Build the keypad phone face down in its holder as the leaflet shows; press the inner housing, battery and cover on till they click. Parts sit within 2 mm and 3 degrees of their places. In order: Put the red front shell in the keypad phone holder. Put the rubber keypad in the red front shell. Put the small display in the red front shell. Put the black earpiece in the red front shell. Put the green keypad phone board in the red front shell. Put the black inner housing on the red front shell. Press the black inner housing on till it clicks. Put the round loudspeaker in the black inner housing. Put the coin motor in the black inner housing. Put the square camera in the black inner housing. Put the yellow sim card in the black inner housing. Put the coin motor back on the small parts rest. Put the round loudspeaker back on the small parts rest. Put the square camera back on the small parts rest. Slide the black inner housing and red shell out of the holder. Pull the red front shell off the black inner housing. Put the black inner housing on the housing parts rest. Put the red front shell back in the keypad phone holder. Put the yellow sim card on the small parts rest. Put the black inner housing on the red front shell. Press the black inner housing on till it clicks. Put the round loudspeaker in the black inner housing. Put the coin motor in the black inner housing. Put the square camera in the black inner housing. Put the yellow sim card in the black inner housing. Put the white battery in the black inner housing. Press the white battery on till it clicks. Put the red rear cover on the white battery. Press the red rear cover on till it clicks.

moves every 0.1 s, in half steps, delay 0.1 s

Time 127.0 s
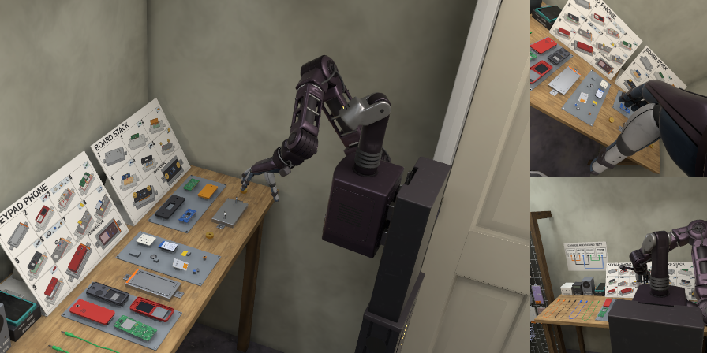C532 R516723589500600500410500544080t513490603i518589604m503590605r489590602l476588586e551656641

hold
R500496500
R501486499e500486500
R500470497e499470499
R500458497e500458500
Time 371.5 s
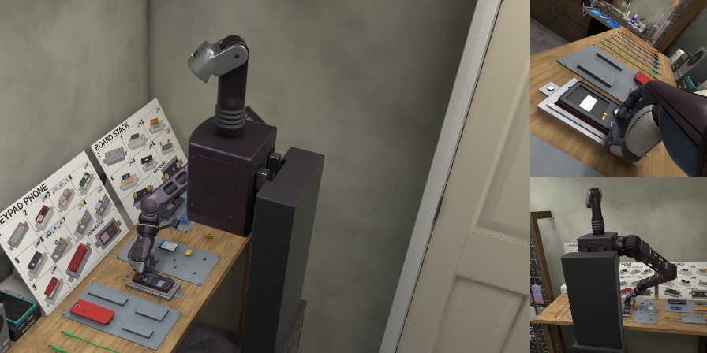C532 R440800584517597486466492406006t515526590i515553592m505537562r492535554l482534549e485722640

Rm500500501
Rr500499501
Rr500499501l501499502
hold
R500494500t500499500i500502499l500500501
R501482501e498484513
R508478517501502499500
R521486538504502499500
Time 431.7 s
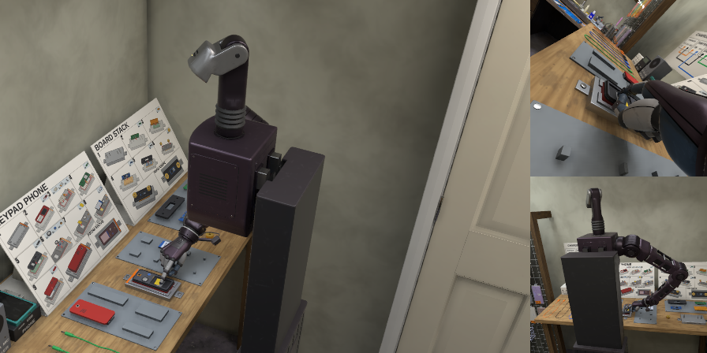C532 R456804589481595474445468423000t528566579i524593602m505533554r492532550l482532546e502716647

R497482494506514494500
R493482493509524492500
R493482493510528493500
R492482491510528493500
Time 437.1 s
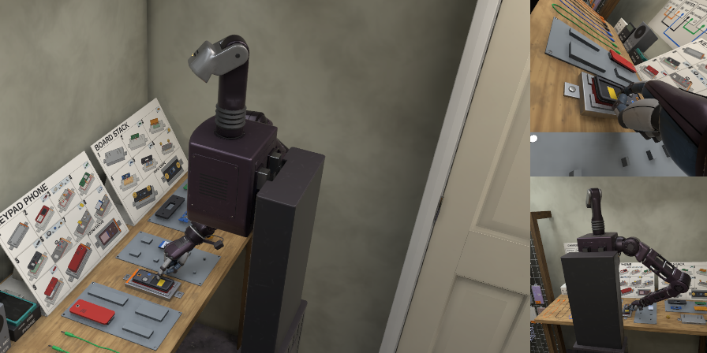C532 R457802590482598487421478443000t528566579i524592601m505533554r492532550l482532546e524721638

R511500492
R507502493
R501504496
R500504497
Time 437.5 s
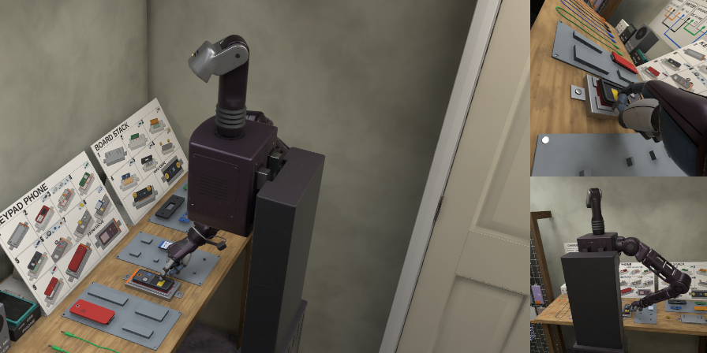C532 R460802589482598487421478443000t528566579i524592601m505533554r492532550l482532546e526722637

hold
hold
hold
R499500496
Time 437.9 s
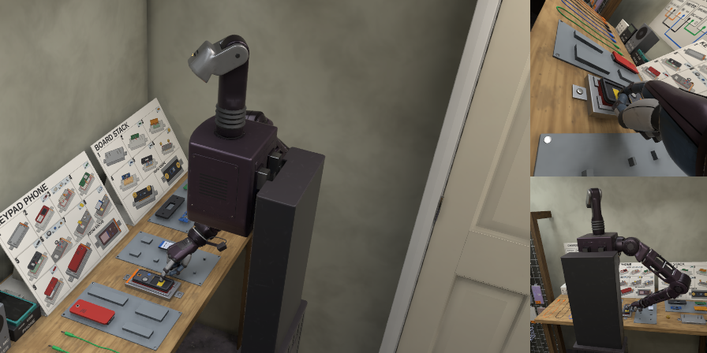C532 R460802588482598487421478443000t528566579i524592601m505533554r492532550l482532546e527722637

R497500494
R497500494
R497500494
hold
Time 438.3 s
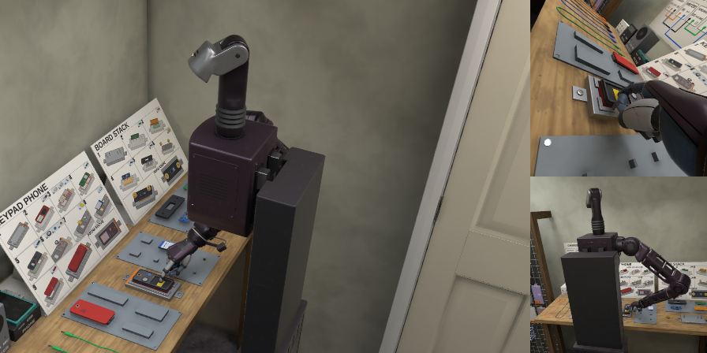C532 R460802588482598487421478443000t528566579i524592601m505533554r492532550l482532546e527722637

R499500496
hold
hold
hold
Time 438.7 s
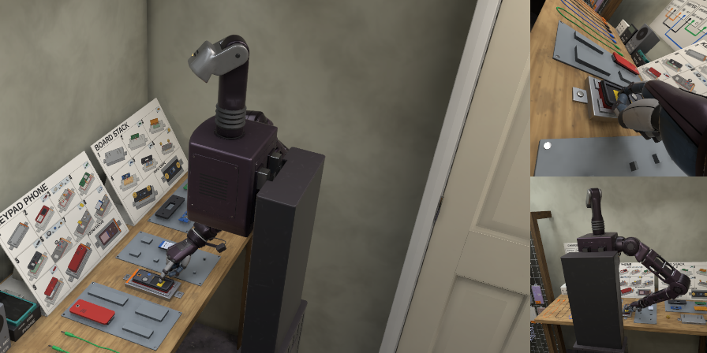C532 R459802587482598487421478443000t528566579i524592601m505533554r492532550l482532546e527723636

R499492499500498500500
R496484499500496500500
R487480496503488494500
R479478493504478487500
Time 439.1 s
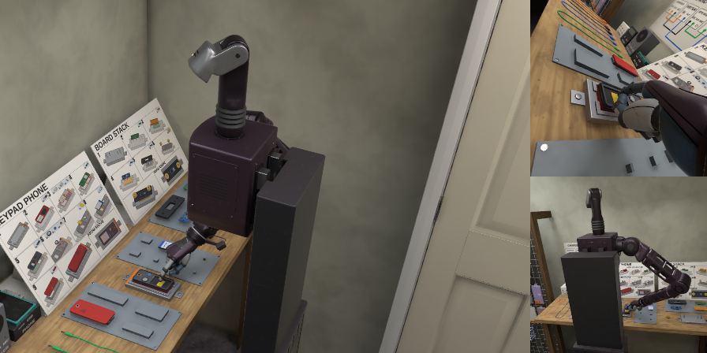C532 R459799587484598487423480440000t528566579i524592601m505533554r492532550l482532546e524721639

R472478494506474486500
R468480493507472484500
R468484490507472484500
R468484490509472486500e397468520
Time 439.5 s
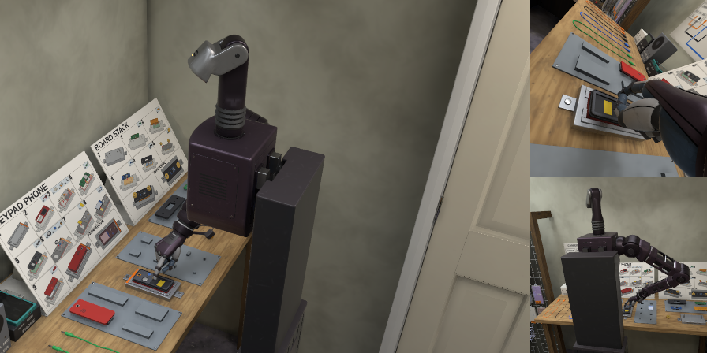C532 R453796586495599490433489426000t528566579i524592601m505533554r492532550l482532546e509716646

R469484491510472487500
R472486491509476489500
R482492493506486492500
hold
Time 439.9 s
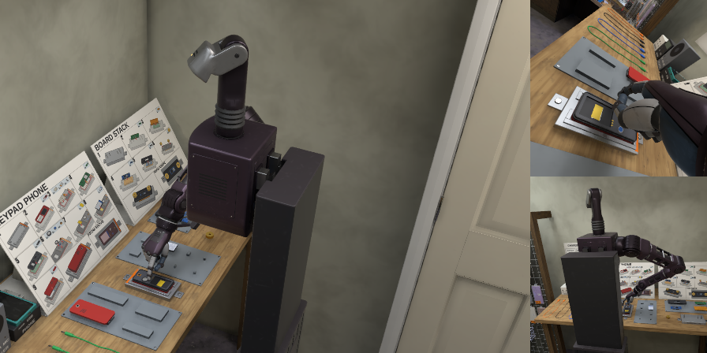C532 R447793584506600496448500415000t528566579i524592601m505533554r492532550l482532546e488710649

hold
hold
hold
R499500499
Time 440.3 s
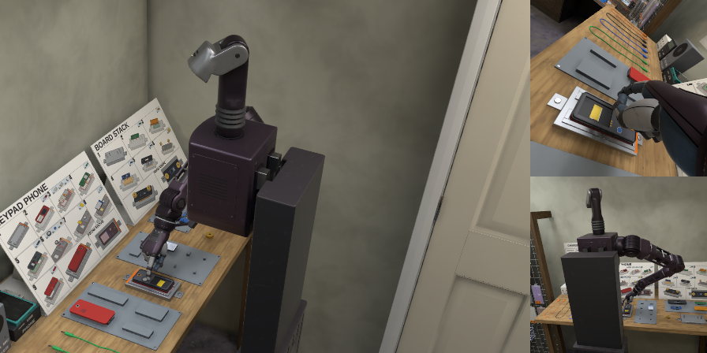C532 R447793584506600496448500415000t528566579i524592601m505533554r492532550l482532546e487710649

Rt499494507i498500501
Rt497477520i494499502m500501503r500500501
Rt492448526i491498502m501501504r500501503l500500501
Rt489439518i492497502m501502507r500500503l500500503
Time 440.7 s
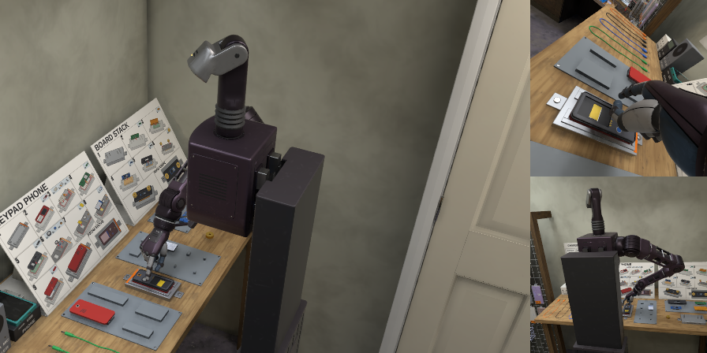C532 R447793584506600496448500415008t525543600i518592603m505534556r492532551l482532546e487710649

Rt488448504i494497501m500502506r500501504l501500502
Rt492469496m500502504r500502503l501501503
hold
Rr500501501
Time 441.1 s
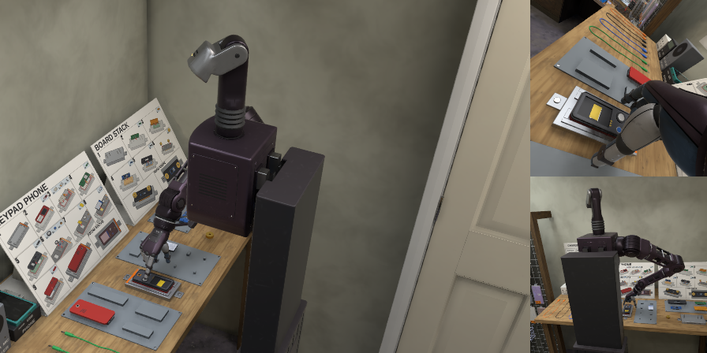C532 R447793584506600496448500415057t514493604i513589604m505536562r492533555l482532549e487710649

R500500500500498500500t499504501i500495502
R500500514499496499500t500511499i500489498
R501502530499492496500t500515493i500489496
R501504547499490496500t500514487i500488487e473460513
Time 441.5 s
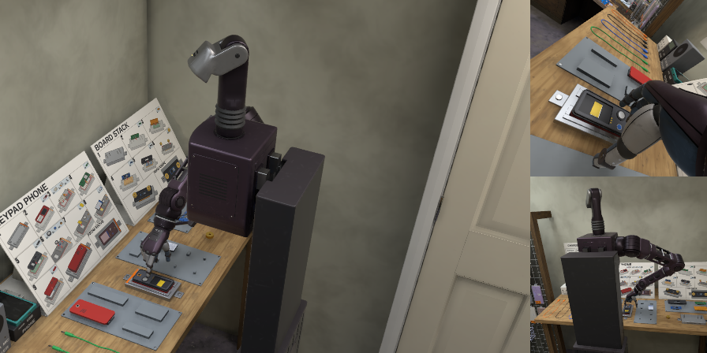C532 R448793588508600496451500413043t513501602i513577603m505536562r492534555l482533550e484706650

R497506557499490496500t500510488i500490488e491472511
R497508568499488493500t499502499i500498499
R499508579497482491500t500509498i501491498m500500498r500500499l500500499
R501506589494480491500t500502499i500499499m500501500r500500501l500500501
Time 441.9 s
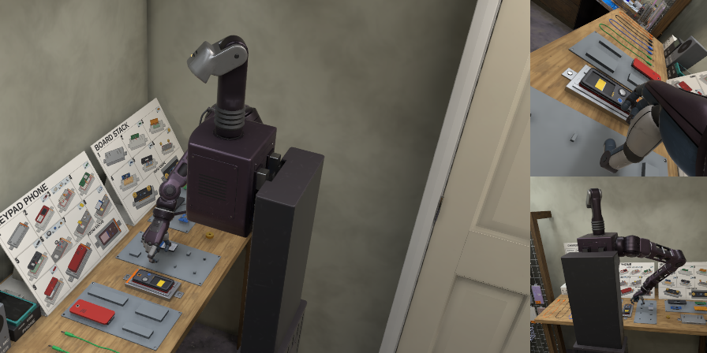C532 R447795603513599496459501409029t513511594i513568595m505537562r492534555l482533550e486703652

R501506589494482491500t501511496i502489495m500500499r500500499l500500499
R499506579497484491500t500498498i500502498m500500501r500500501l500500501
R498506558499486493500t500497499
R500504537499492496500
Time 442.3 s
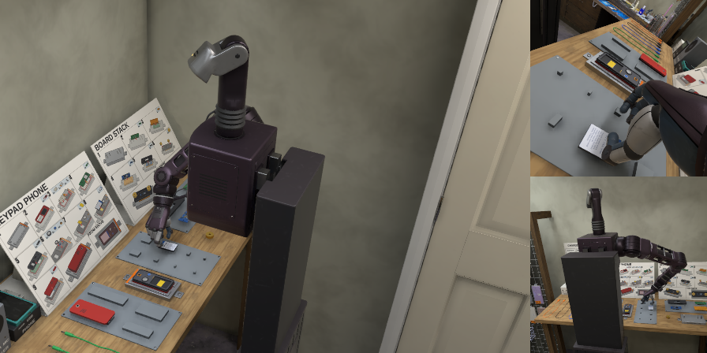C532 R448796620519598494471500404024t513514590i513565591m505537562r492534556l482533550e488705651

R500502517500496497500
Re490498499
hold
hold
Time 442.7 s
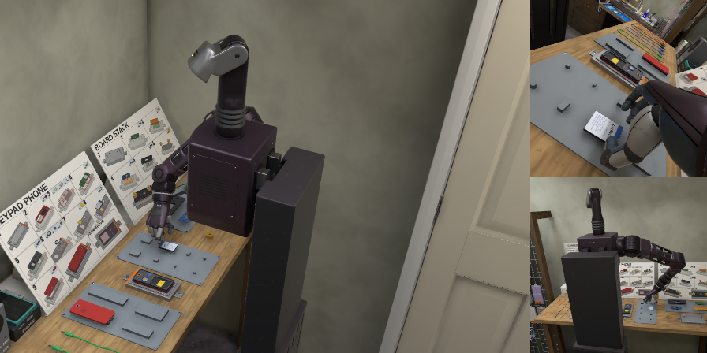C532 R448796622520598494472499404027t513512590i513567591m505537562r492534556l482533550e487706651

hold
R507510496
R514520494
R514526494
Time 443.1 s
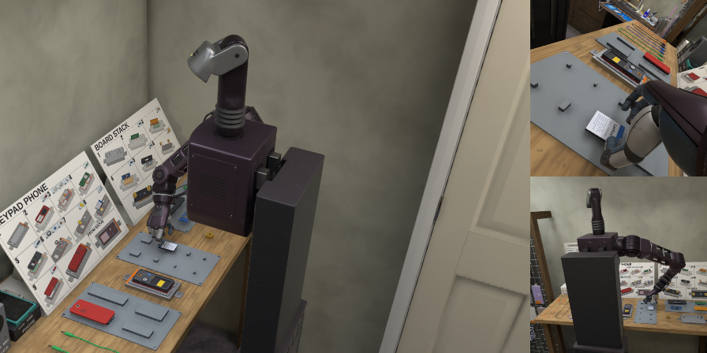C532 R449799622520598494472500404027t513512590i513567591m505537562r492534556l482533550e487707650

R507524496
R503520497
R500514497
hold
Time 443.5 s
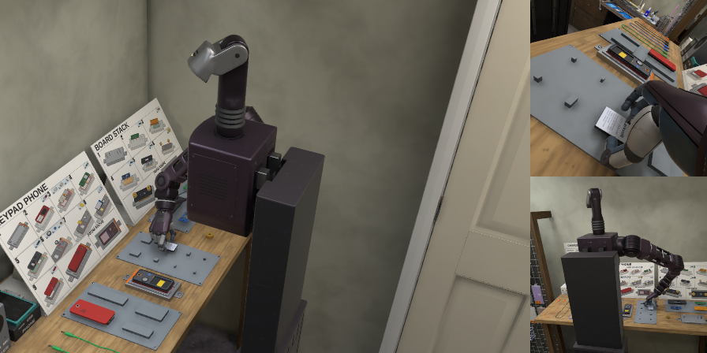C532 R450803622520598494472500404027t513512590i513567591m505537562r492534556l482533550e486710648

hold
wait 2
Rt500504500i500495500
hold
Ri501495500
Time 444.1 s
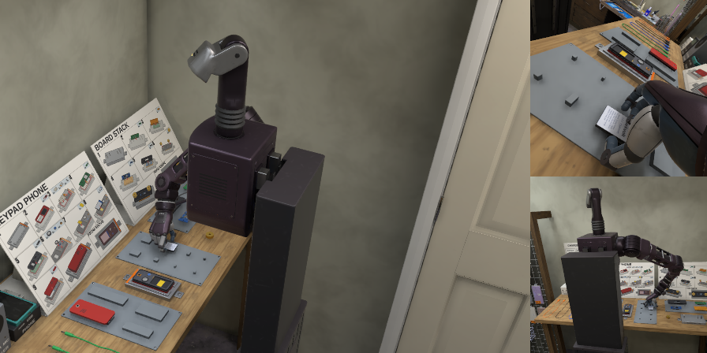C532 R450803622520598494472500404025t513513590i513565591m505537562r492534556l482533550e486710648

Rt501502500i501495500
Rt501502500i501495500
Rt500502500i500495500
Rt500499500i499500500
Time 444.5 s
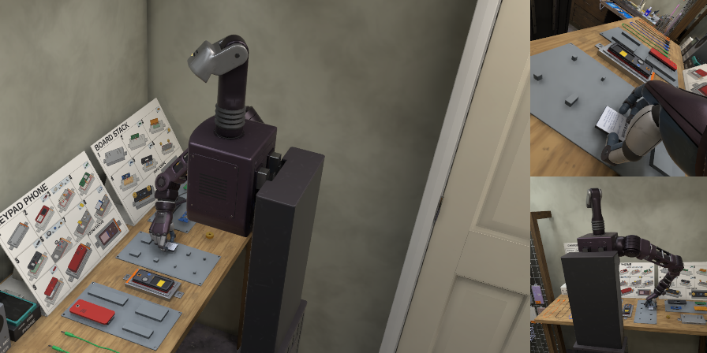C532 R450803622520598494472500404018t514516591i514559592m505537562r492534556l482533550e486710648

Rt500502499i500498499m500500499r500500498l500500499
Rm500500497l500500498
Rt500503499i501496499r500500497l501500498
Rm500500497l501500498
R500500497m500500497r500500498l501500498
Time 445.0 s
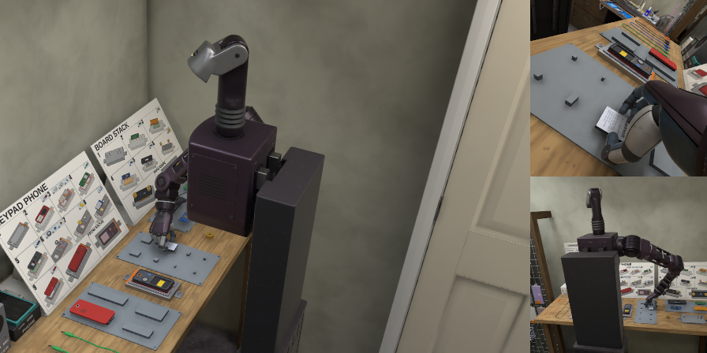C532 R450803622520598494472500404018t514517591i514559592m505537559r492534553l483533548e486710648

Rr500500498
hold
R500492497
R500482494r500501499l500501499
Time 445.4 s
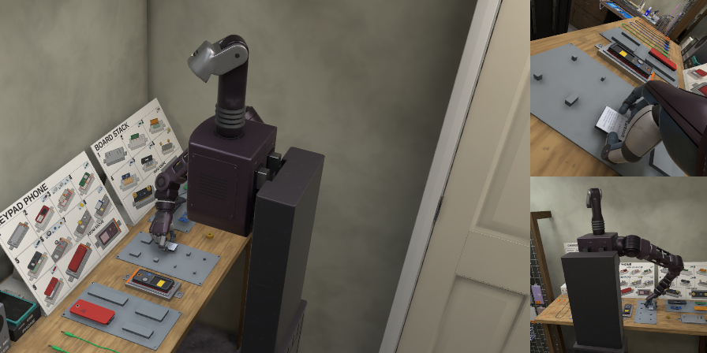C532 R450803622520598494472500404018t514517591i514559592m505537557r492534551l483533547e486710648

R502474484
R502472470500502500500
R500476446
R503484424500502500500e490488504
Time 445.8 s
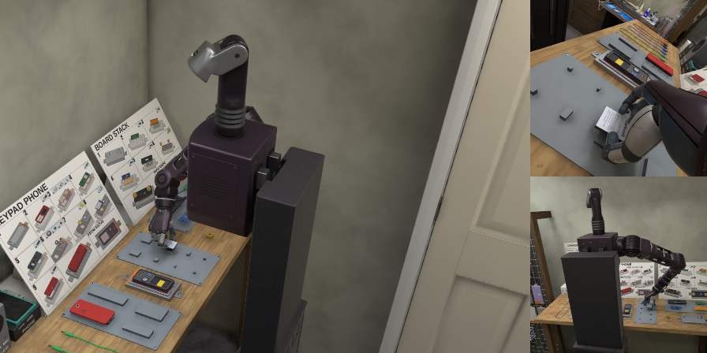C532 R450798617520598494472500404018t514518591i514559592m505537557r492535551l482534546e488707650

R502490405500504500500
R502494397
R504496393500504500500
R504494395e452504483
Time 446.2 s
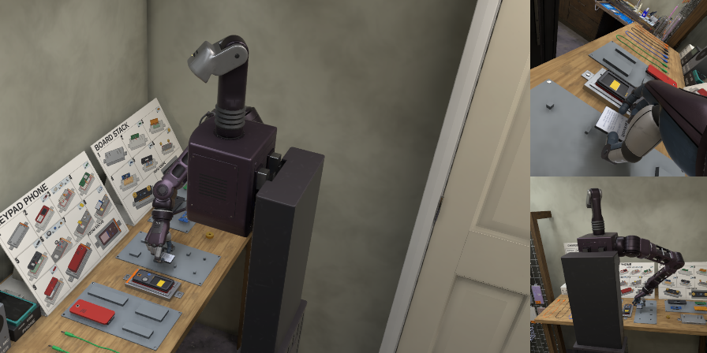C532 R451796594520598494469500405018t514518591i514559592m505537557r492535551l482534546e482706649

R504494410497502500500e448502478
R503496426497502500500e453502478
R502502448500502500500e466504483
R502506470500502500500
